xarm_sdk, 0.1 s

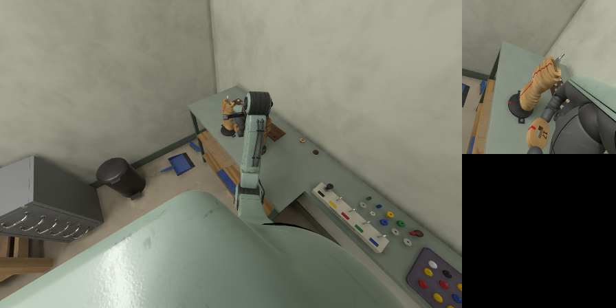R 396 465 205, -5 1 -100, 45 89 -1, 24, tips 22 26 129, 23 86 130, 8 54 76, -13 52 68. Base. Head 55 55. Camera 71 59 738, 33 47 -82, 82 -57 0
arm.set_servo_cartesian([396.4, 464.6, 204.7, -179.2, -3.1, 153.0])
arm.set_gripper_position(180)
arm.move_thumb(22.0, 26.3, 129.0)
arm.move_index(22.6, 86.1, 130.4)
arm.move_middle(8.0, 53.6, 75.8)
arm.move_ring(-13.5, 51.6, 67.6)
base.move(0.0, 0.0, 0.0)
head.move(55.1, 55.0)

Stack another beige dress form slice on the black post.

arm.set_servo_cartesian([407.2, 517.1, 239.5, -179.8, -3.5, 161.0])
arm.set_gripper_position(68)
arm.move_thumb(22.7, 32.4, 127.8)
arm.move_index(22.9, 81.0, 128.7)
arm.move_middle(8.3, 53.1, 76.3)
arm.move_ring(-13.4, 50.8, 68.1)
